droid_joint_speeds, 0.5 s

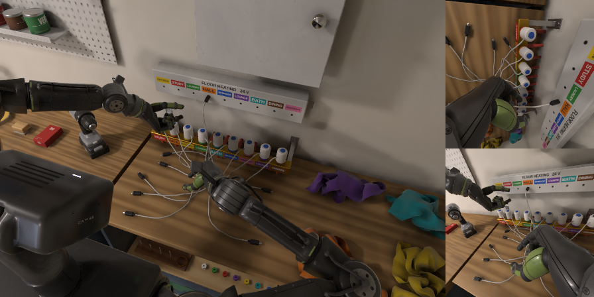R joints 75 57 -65 137 62 -56 97, 397 -47 211, -4 71 -70, 100 6 0, 15, tips 15 26 124, 15 68 126, 6 43 75, -10 40 66, -22 39 60. L joints 130 34 -133 97 119 -24 174, 610 80 261, 66 -75 -11, -1 -15 99, 16, tips 15 -25 124, 15 -68 125, 7 -44 74, -10 -40 66, -21 -39 59. Torso joints 427. Base. Camera -59 -299 875, 66 22 -72, 33 -94 1

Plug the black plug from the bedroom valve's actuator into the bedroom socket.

[-0.41, -0.65, -0.38, -0.05, -0.99, -0.20, 0.39, 0.84, 0.000, 0.000, 0.000, 0.000, 0.000, 0.000, 0.000, 0.000, 0.000, 0.000, 0.000, 0.000, 0.000, 0.000, 0.000, 0.33, 0.70, 0.12, 0.49, -0.14, -0.68, -0.75, 0.83, 0.000, 0.000, 0.000, 0.000, 0.000, 0.000, 0.000, 0.000, 0.000, 0.000, 0.000, 0.000, 0.000, 0.000, 0.000, 0.000, 0.000, 0.000, 0.000]
